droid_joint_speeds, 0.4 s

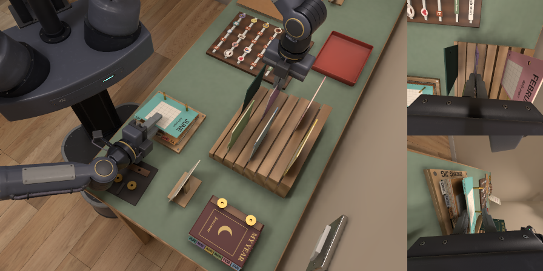R joints 31 94 46 94 -11 39 -21, 345 114 866, -40 88 -26, -11 23 97, 28. L joints 20 36 -6 83 -18 57 -82, 483 421 962, -4 -2 -100, 91 40 -5, 2. Torso joints 583. Base. Camera 827 -42 1654, -41 26 -87, 56 83 -1

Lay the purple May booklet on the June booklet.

[0.23, -0.11, 0.13, 0.00, -0.06, 0.27, -0.10, 0.77, -0.10, -0.25, 0.03, -0.20, 0.02, 0.47, -0.03, 1.00, 0.000, 0.000, 0.000, 0.000]
